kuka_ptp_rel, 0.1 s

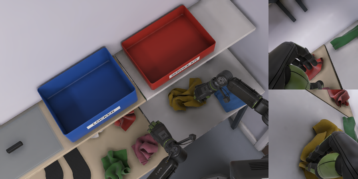R joints 36 29 -31 67 72 -70 -63, 530 -205 18, 0 0 -100, 34 94 0, 0, tips 15 38 126, 21 51 126, 4 52 126, -13 47 121, -27 49 109. L joints 44 34 -70 120 -3 -83 74, 491 89 152, 37 0 -93, -93 0 -37, 34, tips 15 -22 124, 21 -71 125, 4 -71 125, -13 -71 122, -27 -73 109. Torso joints 473. Base. Camera 50 321 1932, 36 -13 -92, -55 -83 -10

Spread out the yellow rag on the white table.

R: PTP_REL {A1 -0.16, A2 0.54, A3 0.18, A4 1.60, A5 -0.24, A6 -0.32, A7 1.58}
L: PTP_REL {A1 -0.01, A2 0.01, A3 -0.01, A4 0.06, A5 -0.03, A6 -0.04, A7 0.01}
L: GRIP(33.5)
